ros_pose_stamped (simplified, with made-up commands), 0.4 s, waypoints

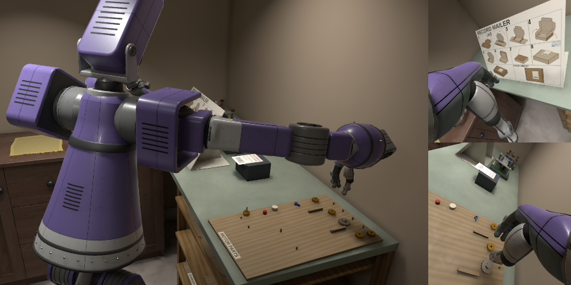R 390 -606 157, -1 0 -100, 83 56 -1, 30, tips 15 25 125, 24 69 125, 6 69 125, -10 40 66. L 494 173 246, 0 0 -100, -100 0 0, 96, tips 15 12 123, 21 -106 124, 4 -106 125, -13 -107 122. Base. Camera -694 -557 725, 86 32 -39, 36 -93 4
right_pose: {position: {x: 0.3901, y: -0.6063, z: 0.1572}, orientation: {x: -0.467, y: -0.884, z: 0.001, w: 0.005}}
right_gripper: {position: 0.0296}
right_thumb: {thumb_x: 0.0152, thumb_y: 0.0246, thumb_z: 0.1245}
right_index: {index_x: 0.0237, index_y: 0.0691, index_z: 0.1253}
right_middle: {middle_x: 0.0064, middle_y: 0.0693, middle_z: 0.1252}
right_ring: {ring_x: -0.0099, ring_y: 0.0402, ring_z: 0.0664}
left_pose: {position: {x: 0.4940, y: 0.1735, z: 0.2463}, orientation: {x: -0.707, y: 0.707, z: 0.000, w: 0.001}}
left_gripper: {position: 0.0960}
left_thumb: {thumb_x: 0.0150, thumb_y: 0.0120, thumb_z: 0.1231}
left_index: {index_x: 0.0211, index_y: -0.1057, index_z: 0.1242}
left_middle: {middle_x: 0.0040, middle_y: -0.1062, middle_z: 0.1253}
left_ring: {ring_x: -0.0125, ring_y: -0.1069, ring_z: 0.1215}
base: {forward: 0.0000, left: 0.0000, turn_left: 0.000}

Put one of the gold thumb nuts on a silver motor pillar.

right_pose: {position: {x: 0.3919, y: -0.6048, z: 0.1574}, orientation: {x: -0.467, y: -0.884, z: 0.002, w: 0.005}}
right_thumb: {thumb_x: 0.0153, thumb_y: 0.0245, thumb_z: 0.1245}
right_index: {index_x: 0.0237, index_y: 0.0689, index_z: 0.1253}
right_middle: {middle_x: 0.0064, middle_y: 0.0691, middle_z: 0.1247}
right_ring: {ring_x: -0.0099, ring_y: 0.0402, ring_z: 0.0666}
left_pose: {position: {x: 0.4956, y: 0.1751, z: 0.2453}, orientation: {x: -0.707, y: 0.707, z: 0.000, w: 0.000}}
base: {forward: -0.0482, left: -0.0397, turn_left: -0.056}
